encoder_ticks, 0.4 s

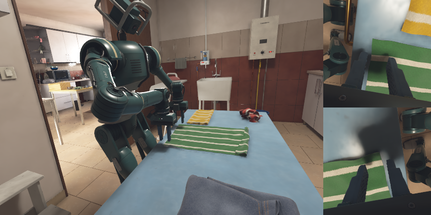R joints 58 42 -94 128 -126 85 -1, 286 -123 835, 3 0 -100, -100 0 -3, 31. L joints 24 36 -59 129 39 -105 160, 279 123 834, 3 0 -100, 100 -1 3, 31. Torso joints 434. Base. Camera 574 -763 1172, -40 88 -25, 91 40 -8
2709,2523,978,3507,613,3021,2033,31,2325,2455,1371,3518,2493,850,3873,31,434,0,0,2048

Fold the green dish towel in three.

2687,2526,965,3481,586,2989,2019,31,2308,2458,1358,3492,2465,886,3860,31,434,0,0,2048
